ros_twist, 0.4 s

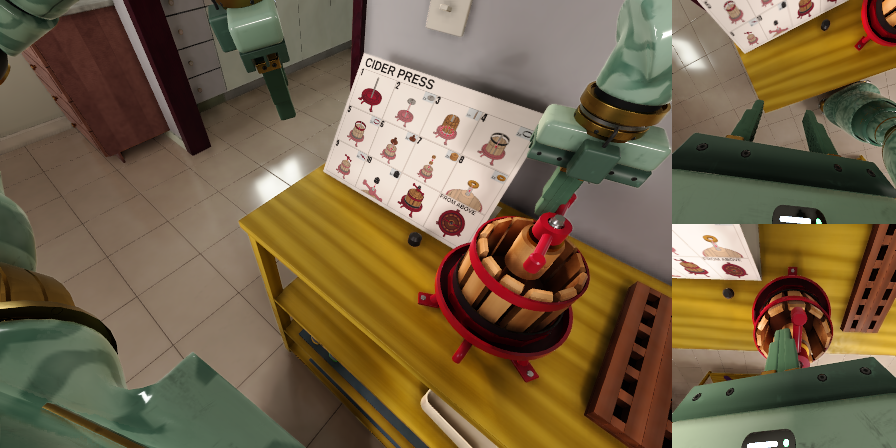R 546 -25 1032, -1 1 -100, 11 -99 -1, 0. L 446 329 1129, 25 -1 -97, -67 -72 -17, 56. Base. Camera 148 45 1330, 55 36 -75, 55 -83 0

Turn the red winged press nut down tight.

right_twist: {linear: {x: -0.088, y: -0.114, z: 0.001}, angular: {x: 0.00, y: 0.00, z: 0.00}}
right_gripper: {position: 0.000}
left_twist: {linear: {x: 0.000, y: 0.000, z: 0.000}, angular: {x: 0.00, y: 0.00, z: 0.00}}
left_gripper: {position: 0.056}
cmd_vel: {linear: {x: 0.000, y: 0.000}, angular: {z: 0.000}}
